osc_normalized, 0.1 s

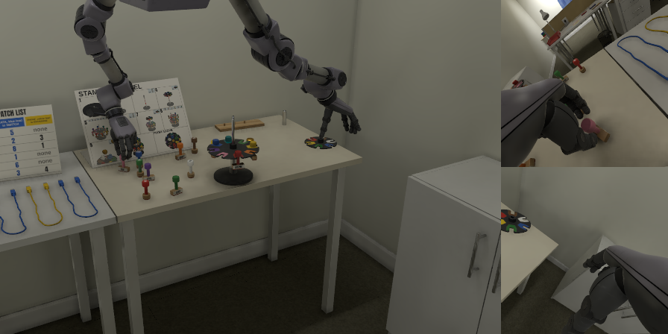R 604 16 991, 0 0 -100, 100 0 0, 96, tips 15 -12 123, 26 105 124, 5 106 125, -16 106 122, -40 102 103. L -24 460 867, 0 0 -100, -16 99 0, 35, tips 15 -22 125, 23 -71 125, 5 -72 126, -11 -40 66, -27 -38 59. Base. Camera -496 -1306 1608, 46 79 -41, 87 -50 1

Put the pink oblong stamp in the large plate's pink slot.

[0.000, 0.000, 0.000, 0.000, 0.000, 0.000, -1.00, 0.000, 0.000, 0.000, 0.000, 0.000, 0.000, 0.000, 0.000, 0.000, 0.000, 0.000, 0.000, 0.000, 0.000, 0.000, 0.000, 0.000, 0.000, 0.000, 0.000, 0.000, 0.27, 0.000, 0.000, 0.000, 0.000, 0.000, 0.000, 0.000, 0.000, 0.000, 0.000, 0.000, 0.000, 0.000, 0.000, 0.000, 0.000, 0.000, 0.000]
